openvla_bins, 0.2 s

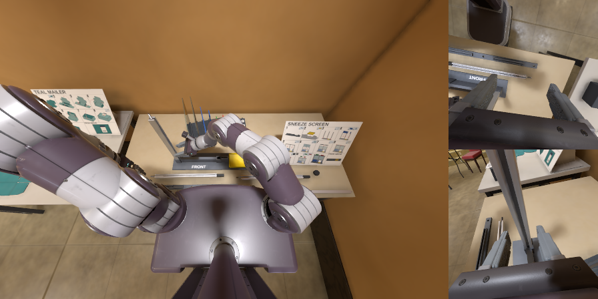R -262 6 851, -86 25 45, -1 -88 47, 50. L -393 110 627, 1 51 86, -100 2 0, 94. Base. Head 0 62. Camera 1655, 0 -47 -88

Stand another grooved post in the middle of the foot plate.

147 127 125 127 133 125 151 128 128 128 128 128 128 255 128 128 128 128 128
